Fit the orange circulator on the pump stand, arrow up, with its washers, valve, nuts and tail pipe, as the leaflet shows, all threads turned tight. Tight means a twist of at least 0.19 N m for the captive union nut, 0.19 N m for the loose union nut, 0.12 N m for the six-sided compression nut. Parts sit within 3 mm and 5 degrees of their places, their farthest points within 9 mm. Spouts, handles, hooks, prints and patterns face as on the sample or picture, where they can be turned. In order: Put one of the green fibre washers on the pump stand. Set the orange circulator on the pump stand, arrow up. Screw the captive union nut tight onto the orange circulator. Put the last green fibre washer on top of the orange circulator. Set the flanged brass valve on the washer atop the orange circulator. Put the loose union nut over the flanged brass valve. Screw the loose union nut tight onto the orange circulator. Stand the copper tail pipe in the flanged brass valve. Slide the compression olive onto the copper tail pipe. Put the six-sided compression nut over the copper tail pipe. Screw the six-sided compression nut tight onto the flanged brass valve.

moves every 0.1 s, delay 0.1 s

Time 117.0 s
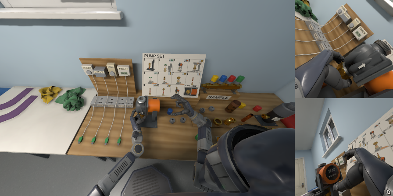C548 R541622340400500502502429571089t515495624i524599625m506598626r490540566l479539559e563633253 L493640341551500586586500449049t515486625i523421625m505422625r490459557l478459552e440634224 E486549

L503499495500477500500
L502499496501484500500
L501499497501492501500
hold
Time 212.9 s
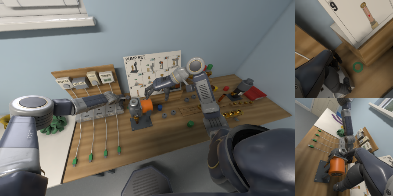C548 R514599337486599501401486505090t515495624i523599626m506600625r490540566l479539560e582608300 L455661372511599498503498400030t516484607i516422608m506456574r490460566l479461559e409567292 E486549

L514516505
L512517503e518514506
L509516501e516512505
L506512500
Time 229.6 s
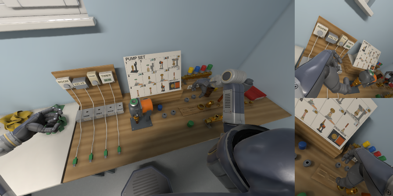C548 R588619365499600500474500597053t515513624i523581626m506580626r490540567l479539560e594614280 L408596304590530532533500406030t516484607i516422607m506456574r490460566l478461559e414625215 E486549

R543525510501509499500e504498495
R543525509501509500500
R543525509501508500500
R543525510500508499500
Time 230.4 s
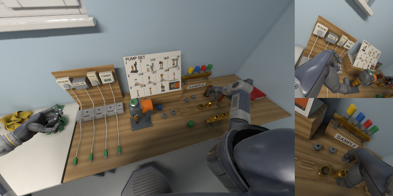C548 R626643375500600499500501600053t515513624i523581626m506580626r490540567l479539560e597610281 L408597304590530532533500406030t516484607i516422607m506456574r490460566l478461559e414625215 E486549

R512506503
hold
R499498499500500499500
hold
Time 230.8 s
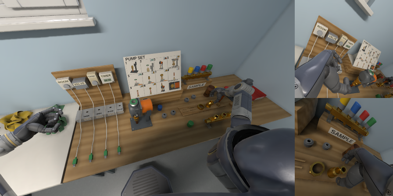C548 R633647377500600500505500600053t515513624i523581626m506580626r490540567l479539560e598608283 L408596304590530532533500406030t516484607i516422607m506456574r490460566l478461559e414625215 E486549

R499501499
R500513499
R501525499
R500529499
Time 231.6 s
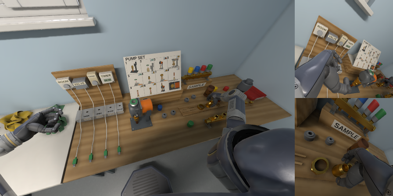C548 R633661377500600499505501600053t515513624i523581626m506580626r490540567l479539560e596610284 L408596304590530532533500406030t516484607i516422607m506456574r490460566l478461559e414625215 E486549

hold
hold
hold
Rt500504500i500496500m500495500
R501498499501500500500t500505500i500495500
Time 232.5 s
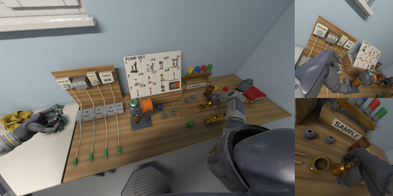C548 R633663377500600500505500600041t515518624i523575626m506574626r490540567l479539560e596610284 L408596304590530532533500406030t516484607i516422607m506456574r490460566l478461559e414625215 E486549

Rt500504500i500493500m500495500
Rt500504500i500493500m500494500
Rt500506499i500496499m500497499r500500499
Rt502520495i499491497m500492497r500500497l500500498
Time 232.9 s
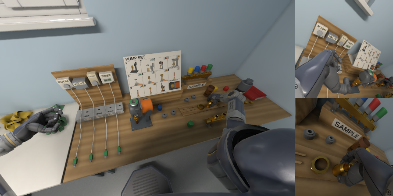C548 R633662377500600500505500600033t515520625i524568626m506568626r490540567l479539560e596610284 L408596304590530532533500406030t516484607i516422607m506456574r490460566l478461559e414625215 E486549

Rt503533489i498485495m500487494
Rt504536487i498483494m499485493r500500497l500500497
Rt504536487i498480494m499483493r500500497 L499499499
R499494499r500500497l501500498e500495501 L499495499e499495500
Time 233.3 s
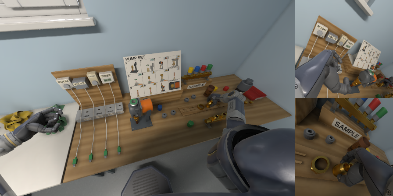C548 R633663377500600500505500600030t515523624i524568626m506568625r490540564l479539557e596610284 L408596304590530532533500406030t516484607i516422607m506456574r490460566l478461559e414625215 E486549

R499486499r500500497l501501498e500487501 L500487499e500487500
R500478499r500500497l501501498e500480501 L500480498e500481500
R500472498l500500498e501478500 L499475498e498478500
R500471498r500501497l500500498e501478500 L499473498e496477501
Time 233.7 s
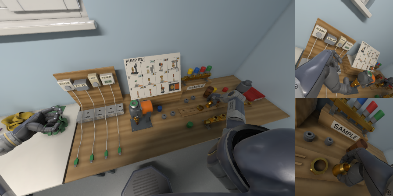C548 R633662377500600500505500600029t515523624i525567626m505567625r490540560l479540554e596610283 L408596304590530532533500406030t516484607i516422607m506456574r490460566l478461559e414625215 E486549

R500475499e501478501 L500477498e498478500
R499478500e500479501 L500480499e500480500
R499480499t505536486i496481493r499501499l500501499e500480501 L499481499e500480501
R499483499e499480501 L499485499e503481500
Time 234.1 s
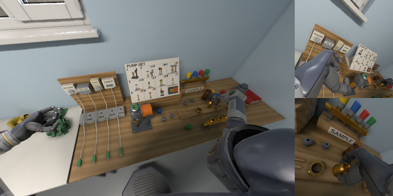C548 R633661377500600500505500600029t514523624i525567626m505567625r491541557l479540553e596610283 L408594304590530532533500406030t516484607i516422607m506456574r490460566l478461559e413624215 E486549

Re499486501 L499492498e504488500
R499497498r500501499l500501499
R500499498
hold
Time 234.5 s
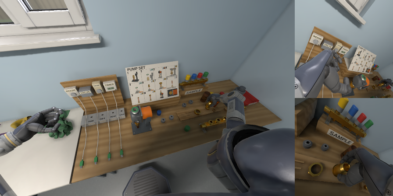C548 R633663377500600500505500600029t515524624i525568626m505567625r490542557l478541552e596610283 L408596304590530532533500406030t516484607i516422607m506456574r490460566l478461559e414625215 E486549

hold
R495491498
R489483496500499500500
R478477493500497500500
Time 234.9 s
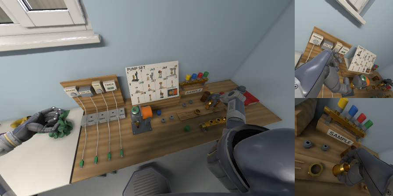C548 R633662376500600500505499600029t515524624i525568626m505567625r490542556l478542551e596610283 L408596304590530532533500406030t516484607i516422607m506456574r490460566l478461559e414625215 E486549

R467474491500495500500
R460473489500494500500
R457472488500494500500
R455471488499493500500
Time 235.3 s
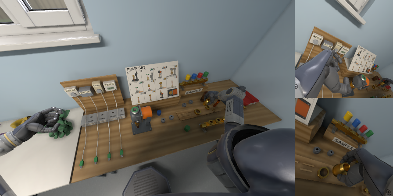C548 R617650373500600501497499600029t515524624i525568626m505567625r490542556l478542551e592617276 L408596304590530532533500406030t516484607i516422607m506456574r490460566l478461559e414625215 E486549

R455472487499493501500 L500500499
R455472488500493501500e495505495
R455472488500493500500e497503497
R455472488499493500500t506535486i496479493m500485494r500501500e497501501
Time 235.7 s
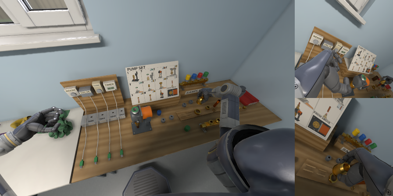C548 R600639368500600501488499599029t515524624i525568626m505567625r490542556l478542551e589619274 L408596304590530532533500406030t516484607i516422607m506456574r490460566l478461559e414625215 E486549

R455472488499493501500e498500505
R455472488500493501500e499499507
R455472488500493501500
R455473488500494500500
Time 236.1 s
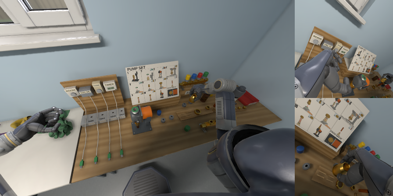C548 R578626363500600500477500597029t517524624i523569626m505567625r490543556l478542551e588620276 L408596304590530532533500406030t516484607i516422607m506456574r490460566l478461559e414625215 E486549

R455475488500494500500
R454478488499494501500
R452482488499494501500
R451486488500494500500e495494517
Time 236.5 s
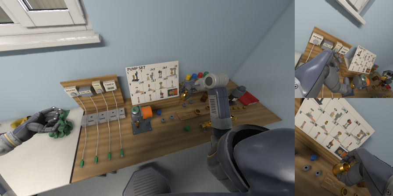C548 R560617359500600500469500595029t517524624i523569626m505567625r490543556l478542551e587618281 L408596304590530532533500406030t516484607i516422607m506456574r490460566l478461559e414625215 E486549

R450490488500494500500t503535487e494494517
R449494489500495501500e490496518
R449497489500495501500
R449498489500495500500
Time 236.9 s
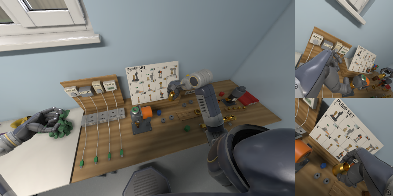C548 R538613354500600500461500592029t516524624i523569626m505567625r490543556l478542551e584616288 L408596304590530532533500406030t516484607i516422607m506456574r490460566l478461559e414625215 E486549

R449498489500496500500
R449499489500496501500
R449499489500495501500e480492521
R450499489500495500500t502535487e479490522
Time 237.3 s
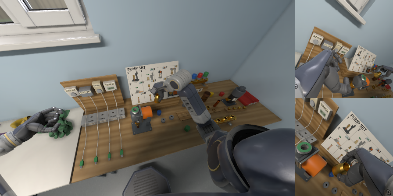C548 R515613349500600500455500589029t516524624i523569626m505567625r490543556l478542551e575615297 L408596304590530532533500406030t516484607i516422607m506456574r490460566l478461559e415625215 E486549

R452499489500496500500e476491521
R461499491501497501500e478493516
R472498493501497501500
R486498496
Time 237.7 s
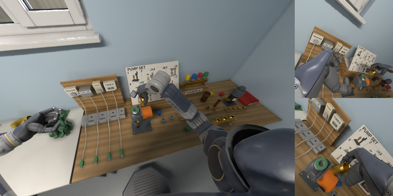C548 R494613345500600500449500586029t515524624i523568626m505567625r490543556l478542551e566611306 L408596304590530532533500406030t516484607i516422607m506456574r490460566l478461559e415625215 E486549

hold
R502499499
hold
hold
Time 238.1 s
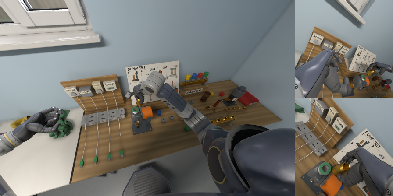C548 R490612345500600500448500585029t515524624i523568626m505567625r490543556l478542551e563610307 L408596304590530532533500406030t516484607i516422607m506456574r490460566l478461559e415625215 E486549

hold
R502499499
hold
R502499499
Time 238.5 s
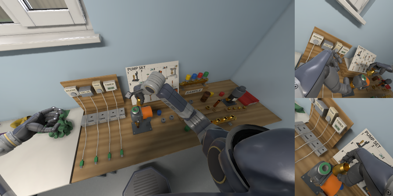C548 R491612345500600500448500585029t515524624i523568626m505567625r490543556l478542551e564610307 L408596304590530532533500406030t516484607i516422607m506456574r490460566l478461559e415625215 E486549

hold
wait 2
R493500493
R485502487
R482502484
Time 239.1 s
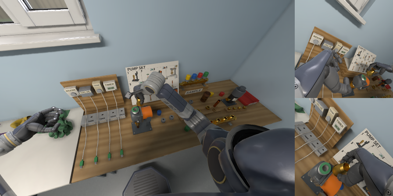C548 R488613343500600500448500585029t515524624i523568626m505567625r490543556l478542551e561610307 L408596304590530532533500406030t516484607i516422607m506456574r490460566l478461559e414625215 E486549

R484502486
R491504491
R498506497
R502506499
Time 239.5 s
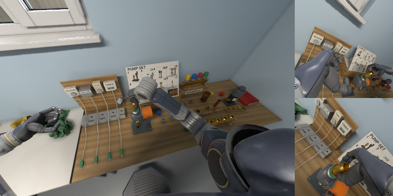C548 R483615339500600500448500585029t515524624i523568626m505567625r490543556l478542551e559611308 L408596304590530532533500406030t516484607i516422607m506456574r490460566l478461559e415625215 E486549

R503506500501500501500
R502506499
R501506498
hold
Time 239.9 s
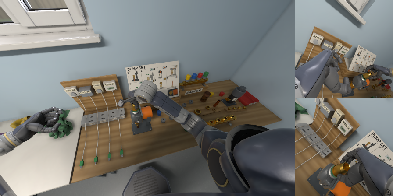C548 R483618339499600501448499585029t515524624i523568626m505567625r490543556l478542551e559613305 L408596304590530532533500406030t516484607i516422607m506456574r490460566l478461559e415625215 E486549

hold
R501499500
hold
hold
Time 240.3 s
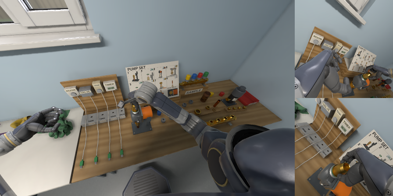C548 R483619339499600501448499585029t515524624i523568626m505567625r490543556l478542551e560614304 L408596304590530532533500406030t516484607i516422607m506456574r490460566l478461559e415625215 E486549

R501502499
R501504499t502535487m501485495
R501503499
hold
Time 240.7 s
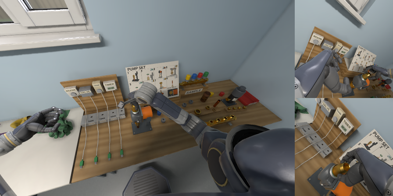C548 R483620339499600501448499585029t515524624i523568626m505567625r490543556l478542551e560614304 L408596304590530532533500406030t516484607i516422607m506456574r490460566l478461559e415625215 E486549

hold
Rt502518495i499489497m500492497
Rt501500500i500501500m500499500
Rt501499500i500502500m500501500
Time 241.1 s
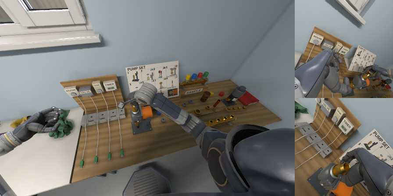C548 R482620339499600501448498585029t513524624i524568626m506568626r490543556l478542551e560615304 L408596304590530532533500406030t516484607i516422607m506456574r490460566l478461559e415625215 E486549

Rt501498500i499503500m500503500
Rt501497500i499504500m500504500
Rt501493500i500507500m500508500r500499502l500499501
R501500499t501487500i500514500m500514500r500500504l500500503
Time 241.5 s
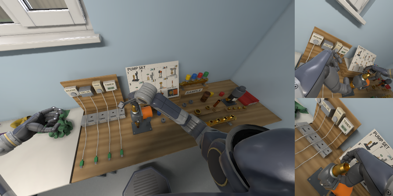C548 R482620339499600501448499585036t513520624i523572626m506571626r490543556l478542551e560615304 L408596304590530532533500406030t516484607i516422607m506456574r490460566l478461559e415625215 E486549

Rt501485500i500516500m500516500r500499504l500499503
Ri500511499m500511499r500497504l501498506
Rr500498504
Rr500499505l500500503
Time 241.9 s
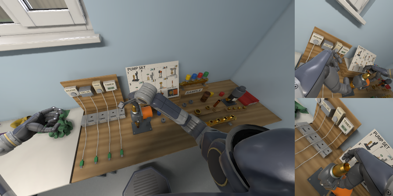C548 R482620339499600501448499585067t515506624i523588626m506588626r490541561l478540555e560615304 L408596304590530532533500406030t516484607i516422607m506456574r490460566l478461559e415625215 E486549

Rl500500502
hold
Rt500501500
R501495499
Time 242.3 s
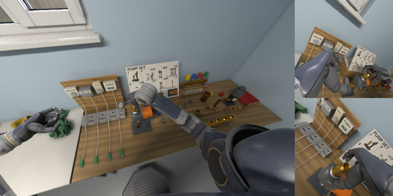C548 R482620339499600501448499585071t515504624i523589625m506589625r490540566l478539559e560615304 L408596304590530532533500406030t516484607i516422607m506456574r490460566l478461559e415625215 E486549

R501488499
R504477500500501500500e498486514
R509467501500503500500e497480519
R521469505500506500500e503485514
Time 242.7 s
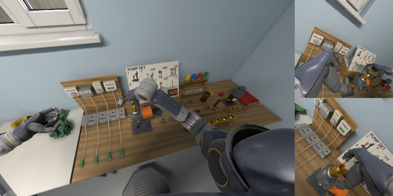C548 R484614339499600501449499586070t515504624i523589625m506589625r490540566l478539559e559612307 L408596304590530532533500406030t516484607i516422607m506456574r490460566l478461559e415625215 E486549

R539483509499511500500e514497501
R551494512499515500500e523505491
R554499513500516500500e525507487
R553500514500516500500e524506486
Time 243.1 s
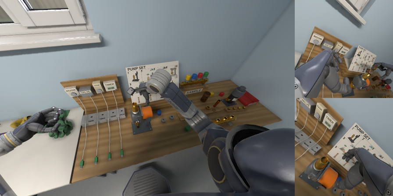C548 R501607344499600501466499594070t515504624i523589625m506589625r490540566l478539559e565609308 L408596304590530532533500406030t516484607i516422607m506456574r490460566l478461559e415625215 E486549

R553500514500516499500
R552499513500516499500
R551500513499516499500
R552501514499516499500
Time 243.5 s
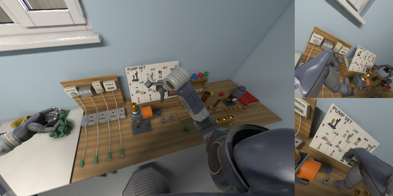C548 R524607350499600500490500599070t515504624i523589625m506589625r490540566l478539559e574612301 L408596304590530532533500406030t516484607i516422607m506456574r490460566l478461559e415625215 E486549

R552503513500515500500e518503484
R552507513500514500500e517504481
R550513512500513499500e513507479
R548520511500512499500e509511476
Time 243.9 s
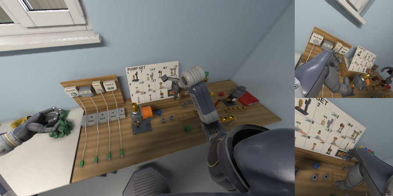C548 R546610356499600499512501599070t515504624i523589625m506589625r490540566l478539559e581614294 L408596304590530532533500406030t516484607i516422607m506456574r490460566l478461559e415625215 E486549

R545526510500510500500
R541531510500508500500
R539534509501507499500
R538536508501507499500
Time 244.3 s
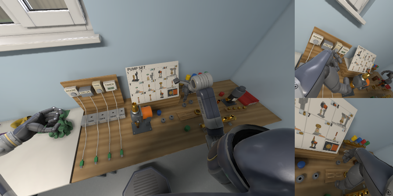C548 R568624362500600499528501596070t515504624i523589625m506589625r490540566l478539559e583621280 L408596304590530532533500406030t516484607i516422607m506456574r490460566l478461559e414625215 E486549

R537537508500506500500
R537537508500506500500e497507483
R537537508501506499500e499505486
R537537508501506499500
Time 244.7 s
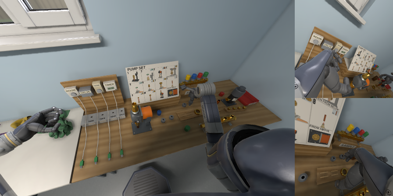C548 R582639366500600499536501593070t515504624i523589625m506589625r490540566l478539559e581624274 L408596304590530532533500406030t516484607i516422607m506456574r490460566l478461559e415625215 E486549

R537537508501506500500
R537536508501506500500
R537536508500506500500
R537536508500506499500
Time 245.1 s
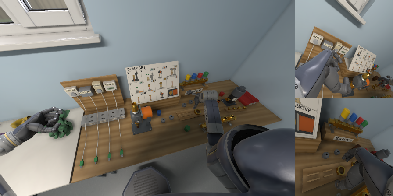C548 R599655369500600499544501590070t515504624i523589625m506589625r490540566l478539559e581625271 L408596304590530532533500406030t516484607i516422607m506456574r490460566l478461559e414625216 E486549

R536536508501506499500
R532531508501505500500
R525524506501504500500
R516515504501503499500e507494506
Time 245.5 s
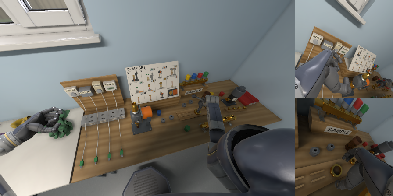C548 R614671373500600499551501586070t515504624i523589625m506589625r490540566l478539559e583623274 L408596304590530532533500406030t516484607i516422607m506456574r490460566l478461559e414625215 E486549

hold
R501499500
hold
hold
